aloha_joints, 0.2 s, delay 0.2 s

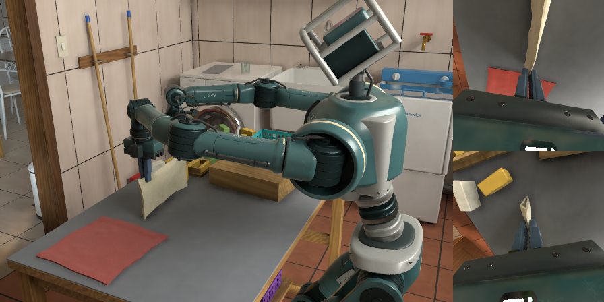R joints 95 3 -91 44 -86 93 133, 597 -42 133, 0 -1 -100, -100 3 0, 6. L joints 98 18 -98 56 -81 90 -54, 599 140 131, 0 0 -100, -100 3 0, 5. Torso joints 347. Base. Camera -182 1184 693, 41 -84 -35, -90 -44 -1
[1.702, 0.316, -1.706, 0.978, -1.415, 1.565, -0.948, 0.04, 1.652, 0.044, -1.593, 0.768, -1.509, 1.625, 2.328, 0.06, 0.347, 0.000, 0.000, 0.000]

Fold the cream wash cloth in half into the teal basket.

[1.738, 0.336, -1.693, 1.020, -1.401, 1.600, -0.923, 0.02, 1.684, 0.071, -1.580, 0.829, -1.494, 1.658, 2.363, 0.06, 0.347, 0.000, 0.000, 0.000]
